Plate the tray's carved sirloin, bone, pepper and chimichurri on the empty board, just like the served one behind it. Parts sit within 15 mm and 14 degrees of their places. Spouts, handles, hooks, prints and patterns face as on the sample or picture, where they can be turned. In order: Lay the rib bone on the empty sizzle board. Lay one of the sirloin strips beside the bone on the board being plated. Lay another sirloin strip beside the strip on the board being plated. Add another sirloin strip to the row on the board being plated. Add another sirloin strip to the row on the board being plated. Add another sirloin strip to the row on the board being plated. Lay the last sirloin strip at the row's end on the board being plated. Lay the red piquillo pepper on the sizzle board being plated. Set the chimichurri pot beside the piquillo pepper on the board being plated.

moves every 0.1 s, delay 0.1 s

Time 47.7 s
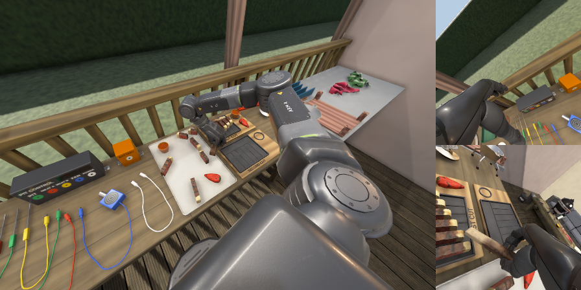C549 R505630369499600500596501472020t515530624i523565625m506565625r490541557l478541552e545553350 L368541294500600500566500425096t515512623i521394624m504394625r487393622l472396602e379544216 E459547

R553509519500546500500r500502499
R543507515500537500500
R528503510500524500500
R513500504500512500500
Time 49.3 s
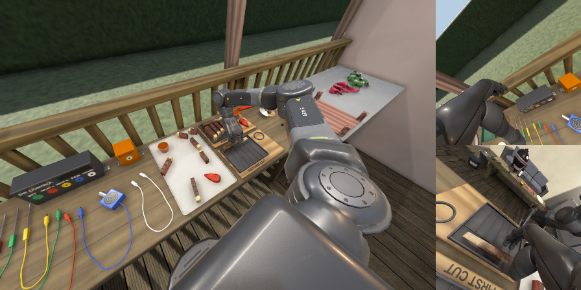C549 R526635376497600498558500419032t515524624i524571625m506571625r490540566l479539560e561557348 L368541295500600500566500425096t515512623i521394624m504394625r487393622l472396602e379544217 E459547

hold
R500503498499500500500
R500507498499500501500
R499511499
R500512499
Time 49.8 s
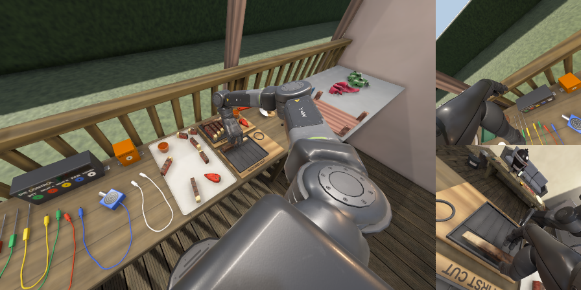C549 R525636376496600497558500419033t515523624i524571625m506571625r490540566l479539560e560558348 L368541295500600500566500425096t515512623i521394624m504394625r487393622l472396602e379544217 E459547

R500511498
R500507499
hold
hold
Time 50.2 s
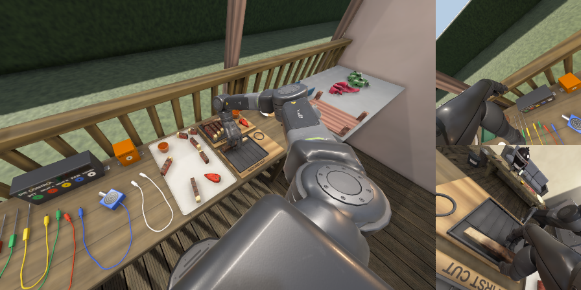C549 R525641376496600497558500419033t515523624i524571625m506571625r490540566l479539560e559560348 L368541295500600500566500425096t515512623i521394624m504394625r487393622l472396602e379544217 E459547

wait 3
R500499498
hold
hold
R500498499
hold
Rt500503500i500497500m500498500
Rt500505500i500495500m500495500
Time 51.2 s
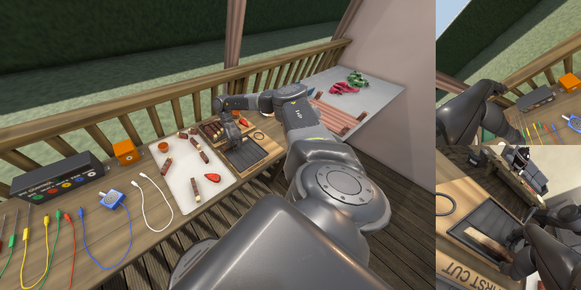C549 R525641376496600497558500419033t515523624i524571625m506571625r490540566l479539560e559561348 L368541295500600500566500425096t515512623i521394624m504394625r487393622l472396602e379544217 E459547

hold
Rt500504500i500495500m500495500
Rt500504500i500495500m500495500
hold
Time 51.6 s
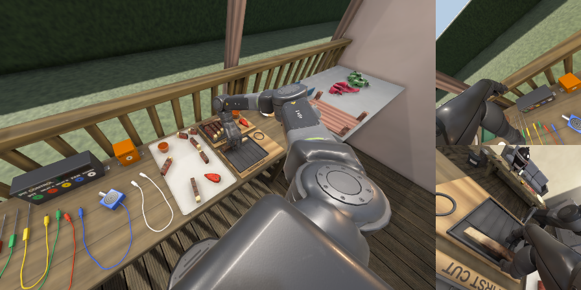C549 R525641376496600497558500419023t515527624i524565625m506566625r490540566l479539560e559561348 L368541295500600500566500425096t515512623i521394624m504394625r487393622l472396602e379544217 E459547

Rt500503499i499499499m500499499
Rt500508498i499498499m500498498r500500498l500500498
Rt501512497i499497499m500496498r500500497l501500497
R500497499t501510497i499496499
R501495499500500499500t501510497i499494498m500494498r500500497l501501497
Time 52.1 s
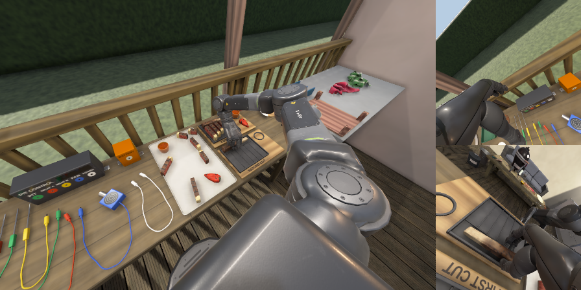C549 R525641376496600497558500419020t515529624i524564625m506565625r490540564l479539557e559561348 L368541295500600500566500425096t515512623i521394624m504394625r487393622l472396602e379544217 E459547

R502494501501500498500r500500497
R503494502502500498500l500500498
R503496502502500498500i500495499r500500497l500500498
R504497501502500498500
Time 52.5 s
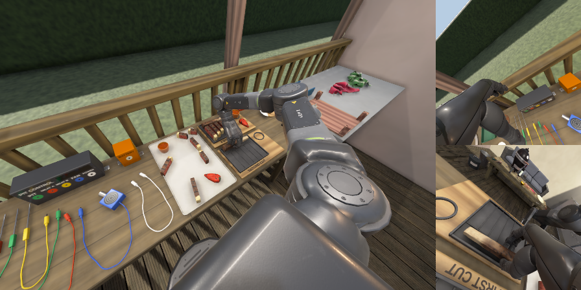C549 R526640377498600499558500419020t515529624i523564625m506564625r490540561l479540555e559560348 L368541295500600500566500425096t515512623i521394624m504394625r487393622l472396602e379544217 E459547

R502498501r500501497l500501498
hold
hold
Rt501511498r499501499l500501498
hold
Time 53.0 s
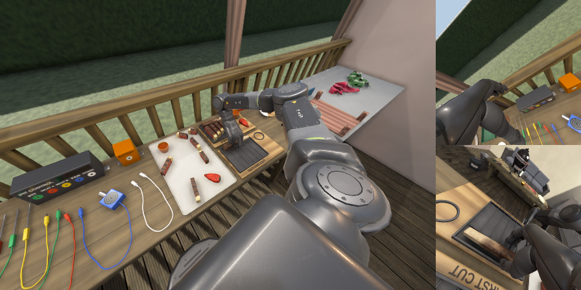C549 R527640377500600500558500419020t515529624i524564625m507564625r490541558l479541553e559560348 L368541295500600500566500425096t515512623i521394624m504394625r487393622l472396602e379544216 E459547

R500501498
R500504498r500501499
R500505498
R500503499
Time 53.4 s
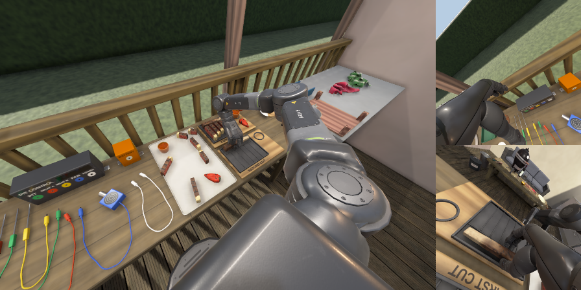C549 R527641377500600500558500419020t515529624i524564625m507564625r490542557l478542551e559560348 L368541295500600500566500425096t515512623i521394624m504394625r487393622l472396602e379544217 E459547

hold
hold
hold
Rt500505498i499497499m500497499
R501498499t500499500i500499500m500499500
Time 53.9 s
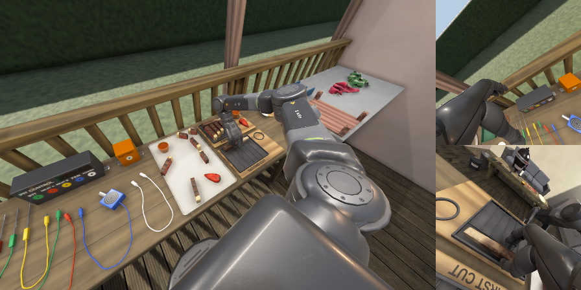C549 R527642377500600500558500419020t515529624i524564625m507564625r490542556l478542551e558561348 L368541295500600500566500425096t515512623i521394624m504394625r487393622l472396602e379544217 E459547

R501497499i500501500m500501500
R500495499t500499500i500502500m500502500
R499491498t500499500i500503500m500503500
R500485498t500498500i500503500m500503500
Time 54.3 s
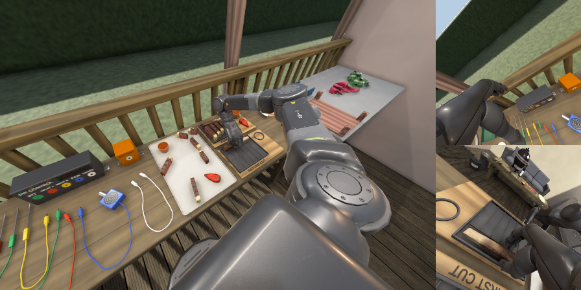C549 R527641377500600500558500419023t515527624i524565625m507566625r490542556l478542551e559560348 L368541295500600500566500425096t515512623i521394624m504394625r487393622l472396602e379544216 E459547

R500475498t500495500i500505500m500504500r500500503l500499503e505487501
R498469496500499500500m500504500r500499504
R491477487500493499500r500497505l501498506
R483488476500486499500r500499505
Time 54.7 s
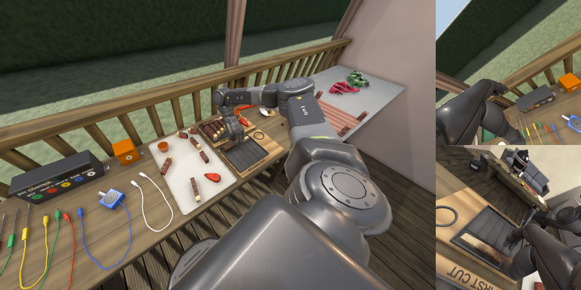C549 R527631376500600500559500419031t515523624i524570625m507570625r490542559l478541553e562555348 L368541294500600500566500425096t515512623i521394624m504394625r487393622l472396602e379544217 E459547

R473496463500478500500r500499505l500500503
R466498453500472500500r500501503l500500502
R462499447500468500500r500500502l500500502
R461499446499467500500r500500502
